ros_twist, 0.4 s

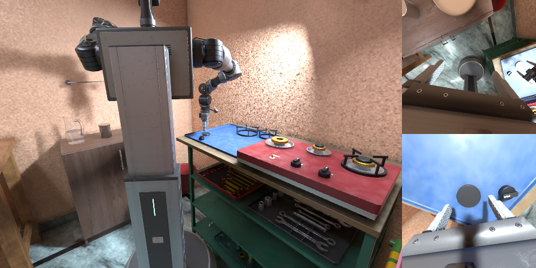R 524 -250 62, 0 0 -100, -97 24 0, 85. L 584 187 392, 0 0 -100, 0 -100 0, 110. Base. Camera -816 -188 436, 95 -2 -30, -3 -100 -2

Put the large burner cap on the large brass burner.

right_twist: {linear: {x: 0.001, y: -0.002, z: -0.067}, angular: {x: 0.00, y: 0.00, z: -0.02}}
right_gripper: {position: 0.085}
left_twist: {linear: {x: 0.000, y: 0.000, z: 0.000}, angular: {x: 0.00, y: 0.00, z: 0.00}}
left_gripper: {position: 0.110}
cmd_vel: {linear: {x: 0.000, y: 0.000}, angular: {z: 0.000}}
